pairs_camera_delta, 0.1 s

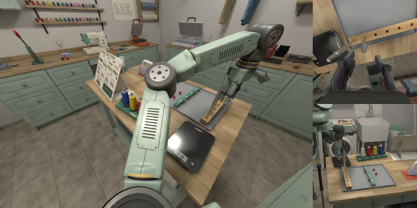R 345 -32 497, 0 77 64, 88 -31 37, 56. Base. Head -24 40. Camera 1355, 0 -77 -64

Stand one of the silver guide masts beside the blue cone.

position x=-1 y=+0 z=+0 rotation rx=+0.1 ry=+0.0 rz=+0.0 grip=-24 | base forward=+0 left=+0 turn_left=+0.0 | head pan=+0.1 tilt=+0.0
